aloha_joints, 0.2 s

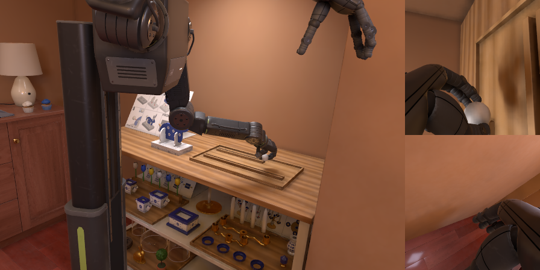R joints -11 129 28 130 -86 54 -117, 441 -230 530, 0 0 -100, 100 0 0, 81, tips 13 -10 103, 18 89 104, 3 90 105, -11 90 102, -24 88 86. L joints -3 16 9 82 -31 -50 19, 434 487 62, -15 57 -81, -94 -34 -7, 26, tips 12 -19 104, 20 -57 105, 5 -59 105, -8 -34 49, -18 -34 44. Torso joints 908. Base. Camera 287 -788 532, -10 95 -29, 99 12 5
[-0.047, 0.280, 0.163, 1.429, -0.538, -0.869, 0.330, 0.32, 0.012, -0.019, 0.104, 0.020, -0.057, 0.105, 0.005, -0.059, 0.105, -0.008, -0.034, 0.049, -0.018, -0.034, 0.044, -0.189, 2.251, 0.483, 2.262, -1.493, 0.941, -2.044, 1.00, 0.013, -0.010, 0.103, 0.018, 0.089, 0.104, 0.003, 0.090, 0.105, -0.011, 0.090, 0.102, -0.024, 0.088, 0.086, 0.908, 0.000, 0.000, 0.000]

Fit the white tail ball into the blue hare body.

[-0.144, 0.351, 0.293, 1.546, -0.326, -0.917, 0.284, 0.14, 0.013, -0.031, 0.101, 0.020, -0.051, 0.104, 0.005, -0.052, 0.103, -0.008, -0.035, 0.048, -0.018, -0.035, 0.043, -0.189, 2.252, 0.483, 2.261, -1.493, 0.941, -2.044, 1.00, 0.013, -0.010, 0.103, 0.018, 0.089, 0.104, 0.003, 0.090, 0.105, -0.011, 0.090, 0.102, -0.024, 0.088, 0.086, 0.908, 0.000, 0.000, 0.000]
